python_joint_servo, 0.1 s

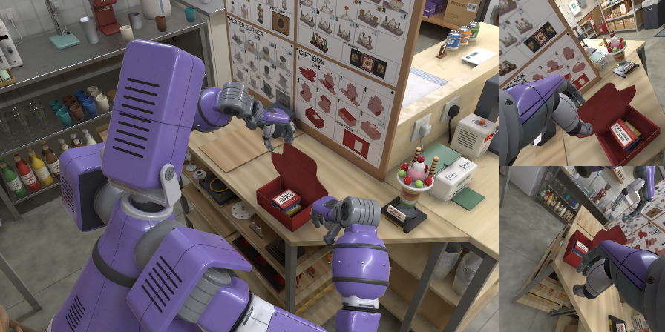R joints 67 49 -27 114 86 -79 -37, 477 -151 971, 17 7 -98, 19 98 10, 25, tips 15 26 124, 24 67 126, 7 67 126, -10 40 66. L joints 101 34 -48 115 52 -99 48, 537 83 1097, 10 -3 -99, -97 22 -11, 44, tips 15 -17 125, 21 -76 126, 4 -75 125, -13 -75 121. Torso joints 414. Base. Camera -83 -570 1800, 46 60 -66, 76 -65 -6
right.servo_j([1.166, 0.850, -0.468, 1.987, 1.494, -1.385, -0.647])
right.gripper.move(0.025)
right.move_thumb(0.015, 0.026, 0.124)
right.move_index(0.024, 0.067, 0.126)
right.move_middle(0.007, 0.067, 0.126)
right.move_ring(-0.010, 0.040, 0.066)
left.servo_j([1.757, 0.598, -0.845, 2.012, 0.915, -1.725, 0.845])
left.gripper.move(0.044)
left.move_thumb(0.015, -0.017, 0.125)
left.move_index(0.021, -0.076, 0.126)
left.move_middle(0.004, -0.075, 0.125)
left.move_ring(-0.013, -0.075, 0.121)
torso.move(0.414)
base.move(0.000, 0.000, 0.000)

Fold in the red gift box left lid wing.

right.servo_j([1.245, 0.719, -0.603, 2.011, 1.355, -1.403, -0.670])
right.move_thumb(0.015, 0.027, 0.125)
left.servo_j([1.821, 0.444, -0.930, 1.834, 0.790, -1.781, 0.938])
left.gripper.move(0.034)
left.move_thumb(0.015, -0.021, 0.125)
left.move_index(0.021, -0.070, 0.126)
left.move_middle(0.004, -0.070, 0.125)
left.move_ring(-0.013, -0.070, 0.121)
